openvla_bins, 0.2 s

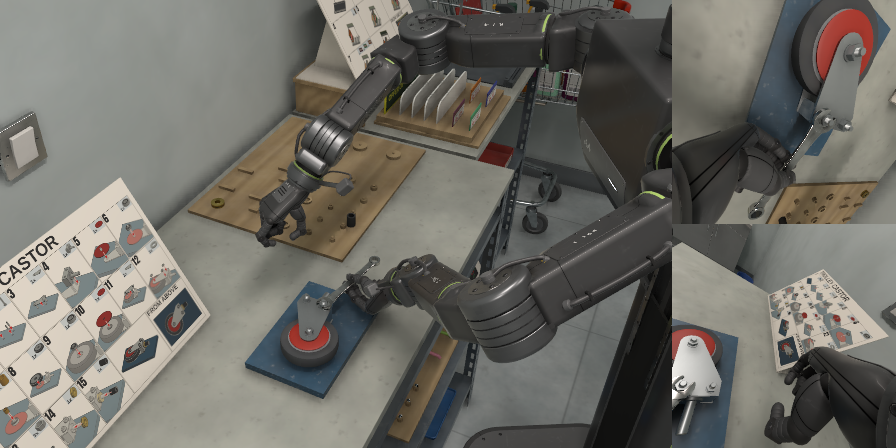R -94 34 1265, 0 79 61, -88 29 -38, 15, tips 14 20 91, 14 59 91, 5 36 62, -9 34 56, -18 33 50. L 27 103 1303, -62 -43 66, 0 -84 -54, 0, tips 12 -35 104, 20 -47 105, 5 -47 105, -9 -36 48, -18 -35 43. Base. Camera 938, 0 -79 -61

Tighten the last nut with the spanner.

128 128 128 128 128 128 48 128 128 128 128 128 128 128 128 128 128 128 128 128 128 128 131 130 125 128 132 131 2 129 127 127 128 129 128 129 129 127 128 128 127 128 128 128 128 128 128
